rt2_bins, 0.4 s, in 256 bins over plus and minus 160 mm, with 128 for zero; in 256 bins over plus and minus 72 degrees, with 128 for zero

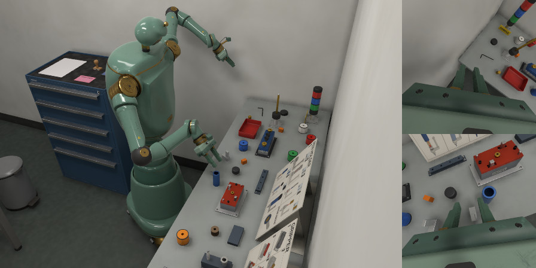R 487 -189 92, 65 -14 -75, -20 -98 1, 40. L 344 526 277, 60 26 -76, 41 -91 1, 19. Base. Camera 903 -1342 1157, -32 74 -59, 93 37 -4

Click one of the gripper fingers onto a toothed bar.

0 127 128 116 128 128 130 163 128 128 128 128 128 128 212 128 128 128
